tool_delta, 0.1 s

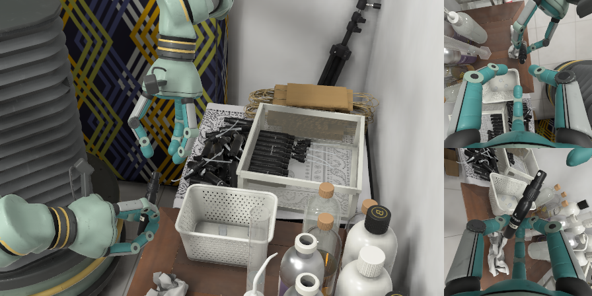R -116 621 632, 70 47 54, 67 -16 -72, 11, tips 0 -22 147, 10 6 143, -2 6 145. L -87 527 704, -11 91 -40, -97 -19 -18, 42, tips 0 29 146, 25 -14 147, -25 -15 147. Camera 1237, 0 60 80, 100 -1 0

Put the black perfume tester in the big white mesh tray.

R500500500500500500489t500514494i493495496m507486493 L508520509494508503499t500500500i499500500m500500500
